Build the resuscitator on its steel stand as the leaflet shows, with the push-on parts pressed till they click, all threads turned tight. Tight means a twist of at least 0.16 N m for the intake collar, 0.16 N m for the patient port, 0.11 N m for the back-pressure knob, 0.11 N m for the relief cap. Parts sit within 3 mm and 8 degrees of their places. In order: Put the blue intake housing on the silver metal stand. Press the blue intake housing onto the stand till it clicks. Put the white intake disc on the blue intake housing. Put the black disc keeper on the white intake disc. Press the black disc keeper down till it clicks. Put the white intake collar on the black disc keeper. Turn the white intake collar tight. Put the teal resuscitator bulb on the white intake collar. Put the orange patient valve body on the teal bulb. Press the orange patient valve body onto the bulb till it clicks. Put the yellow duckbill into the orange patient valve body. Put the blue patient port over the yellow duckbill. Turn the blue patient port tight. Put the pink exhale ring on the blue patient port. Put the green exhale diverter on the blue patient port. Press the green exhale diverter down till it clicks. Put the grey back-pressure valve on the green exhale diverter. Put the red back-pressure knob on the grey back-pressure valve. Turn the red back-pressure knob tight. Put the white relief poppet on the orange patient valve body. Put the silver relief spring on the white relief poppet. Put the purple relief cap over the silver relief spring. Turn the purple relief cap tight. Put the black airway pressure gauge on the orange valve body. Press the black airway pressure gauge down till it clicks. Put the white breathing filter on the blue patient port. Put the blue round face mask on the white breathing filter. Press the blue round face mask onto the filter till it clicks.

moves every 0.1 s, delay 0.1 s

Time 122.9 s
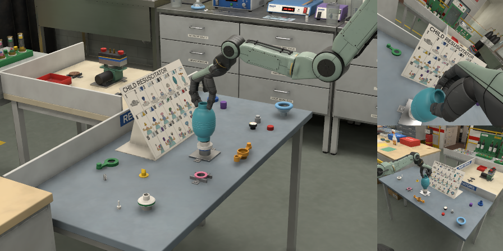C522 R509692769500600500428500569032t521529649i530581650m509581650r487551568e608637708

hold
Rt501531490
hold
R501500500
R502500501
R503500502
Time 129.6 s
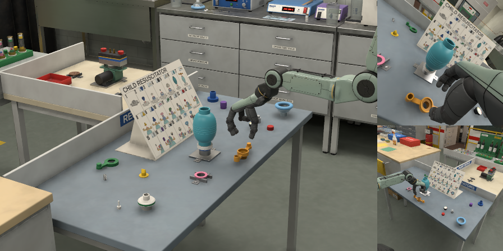C522 R545720762500600500419500559053t519520648i531592650m508593650r487548580e638650694

R500512500
hold
hold
hold
R500507499
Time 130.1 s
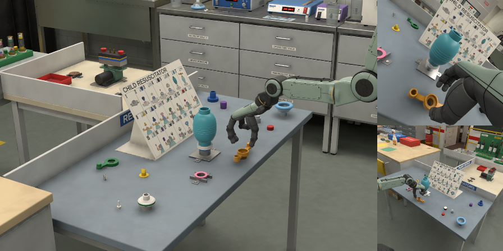C522 R545727762500600500419500559053t519520648i531592650m508593650r487548580e637650695

R501513499
R501515500
R500515500
R500513500
R500510500
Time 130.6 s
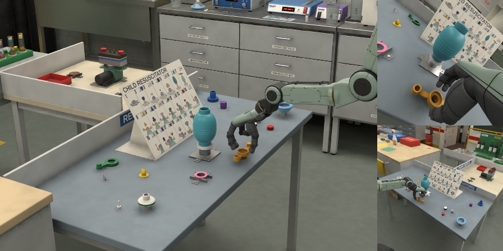C522 R546734762500600500419500559053t519520648i531592650m508593650r487548580e636649696

R500507500
R500505500
R500503500
hold
hold
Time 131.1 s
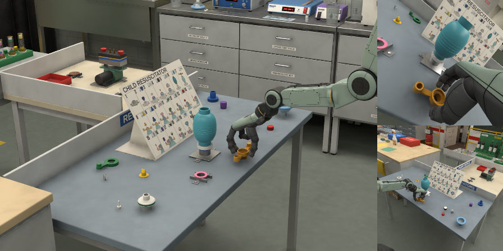C522 R545737762500600500419500559053t519520648i531592650m508593650r487548580e635649696

Rt500502500i500499500m500498500
Rt500505500i500496500m500495500
hold
Rt500504500i500495500m500495500
Rt500503500i500496500m500495500
Rt500503500i500496500m500495500
Rt500503500i500496500m500495500
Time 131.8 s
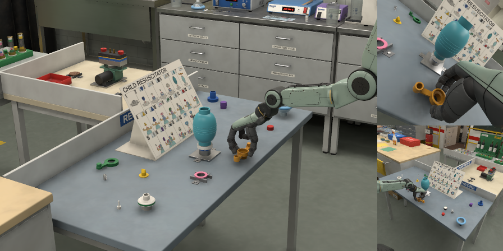C522 R545737762500600500419500559042t520525648i531587650m508586650r487548580e635649696

Rt500499500i500496500m499500500
Ri500496500m500501500
Rt500503500i499500500m500498500
Rt501511498i499497499m500494498r500501497
Rt501513498r500500496
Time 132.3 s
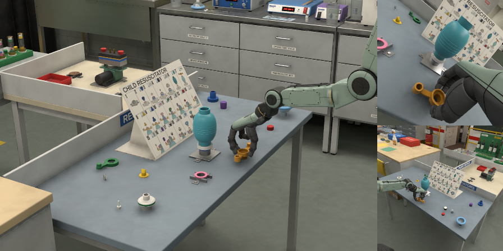C522 R545737762500600500419500559040t519525649i531583650m508584650r487548580e635649696

Rt501510498
Rt500510498i500496499r500500497
Rt500512498i500494499m500494498r500500497
Rr500500497
Rt501513498m500493498r500500497
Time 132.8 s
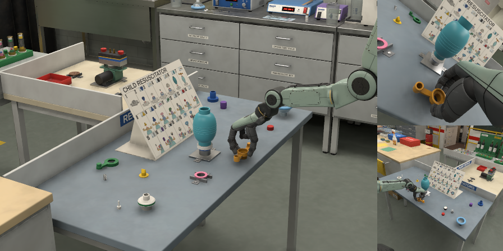C522 R545737762500600500419500559036t520528648i531583650m508583649r487549575e635649696

R500498500t501514497i499493499m500492498r500501497
R500490500r500501497
R500479500t501515497r500501497
R498467500
R496459501t501516496i499492498m500491497r500501498
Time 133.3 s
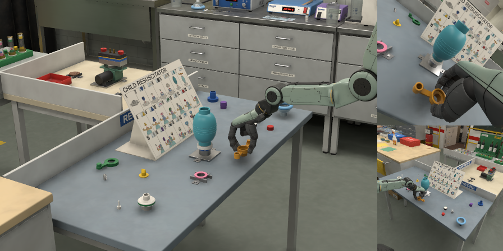C522 R545732762500600500419500559036t519528648i531583650m508583650r487549570e636649695

R494454502500501500500t502518496i499491498m500490497r500502499
R490452502500502500500r500502499
R485452503500502499500
R481453504499502499500
R477455505499502500500
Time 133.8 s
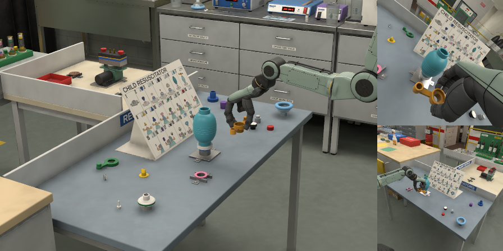C522 R540705763500600500421500561035t520528648i531583650m508583650r487552568e634649696

R473457506500502500500
R469461506
R464465507500501500500
R460473508500502500500
R459482508
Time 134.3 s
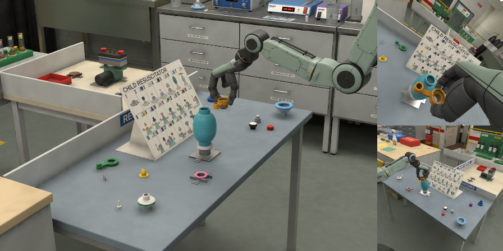C522 R525685766500600500423500564035t520528648i531583650m508583650r487552568e621644703

R466499507500501500500
R477515505
R489520502
R498517500
R501510500
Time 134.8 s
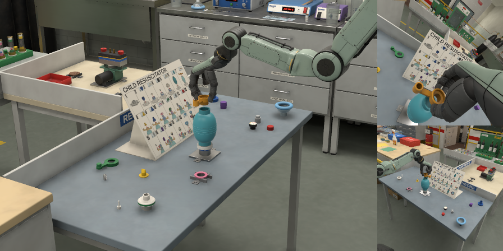C522 R510686769501600500424501565035t520528648i531583650m508583650r487552568e608637708

R501504500
hold
hold
R500500499
R501501498500501500500
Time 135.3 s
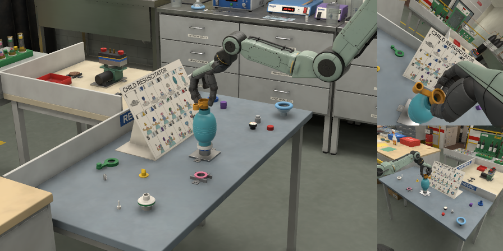C522 R510688769500600500424500565035t520528648i531583650m508583650r487552568e609637708

R501502499
R500504500
R500504500
R500504500
hold
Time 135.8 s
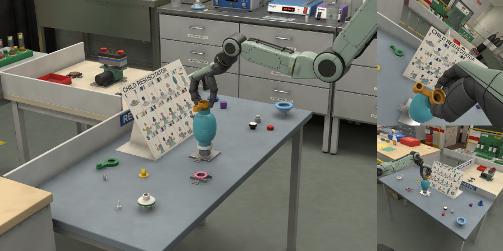C522 R510690769500600500425500566035t520528648i531583650m508583650r487552568e609638708

hold
hold
R500502500
R500504500
R500505500
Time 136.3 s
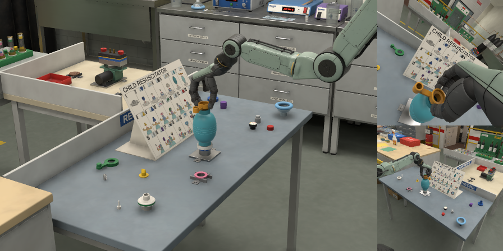C522 R510691769500600500425500566035t520528648i531583650m508583650r487552568e609638708

R500504500
R500502500
Rt502514497i499493498m499493498
Rt501505499i500498499m500498499
Rt500499500i500501500m500501500
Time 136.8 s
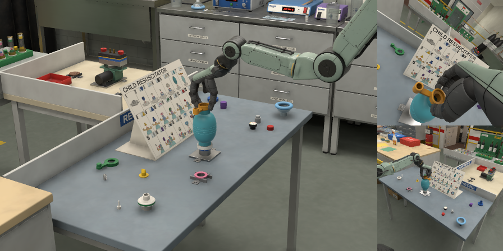C522 R510692769500600500425500566035t520528648i531583650m508583650r487552568e609638708

hold
Ri500501500m500501500
Rt500499500i500501500m500501500
Rt500497500i500503500m500503500
Rt500494500i500506500m500508500r500499503
Rm500506500r500499506
Rt500498500i499504500r500499506
Rr500499507
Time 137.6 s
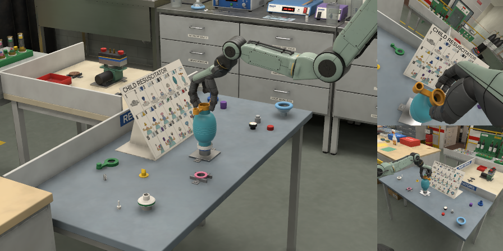C522 R510693769500600500425500566049t520521649i532589650m508591650r487551570e609638708

Rr500499505
Rr500498505
hold
hold
R500496500
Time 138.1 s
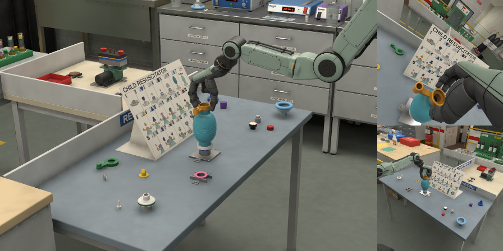C522 R510692769500600500425500566050t520521649i531591650m508591650r487549579e609638708

R500491499
R500489499
R501490500
R501493500
R502496499
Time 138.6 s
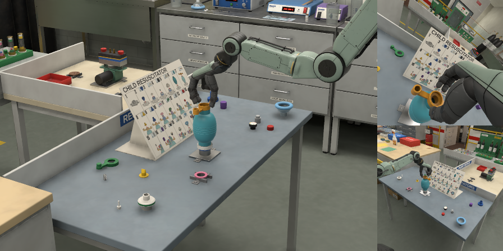C522 R510688768500600500425500566050t520521649i531591650m508591650r487548579e609638708

hold
hold
Rt500502500i500499500m500498500
Rt500505500i500495500m500495500
Rm500495500
Rt500504500i500495500m500495500
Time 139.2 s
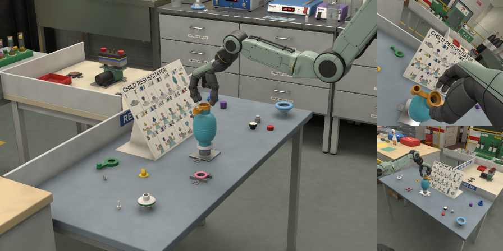C522 R510687768500600500425500566047t520523649i530590650m508589650r487548579e609638707

Rt500504500i500495500m500495500
Ri500495500m500495500
Rt499504500i500495500m500495500
Rt499504500i500495500m500495500
Rt500504500i500495500m500495500
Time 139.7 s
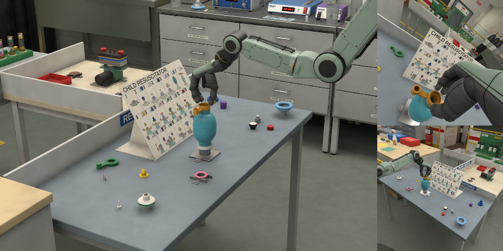C522 R510687768500600500425500566033t520529649i530581650m508581650r487548579e609638707

Rt500504500i500495500m500495500
Rt500505500i500495500m500495500
Ri500495500m500495500
Rt500505500i500495500m500495500
Rt500505500i500495500m500495500
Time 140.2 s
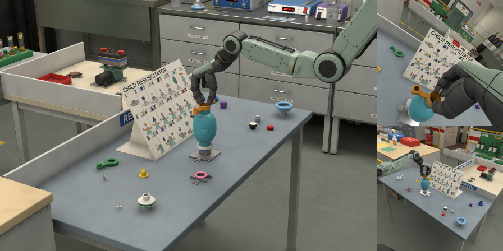C522 R510687768500600500425500566019t519535649i531574650m508574650r487548579e609638707

Rt500505500i500495500m500495500
Rt500505500
Rt500505500
Rt500501500
Rt500505498i500497499m500497498r500500499
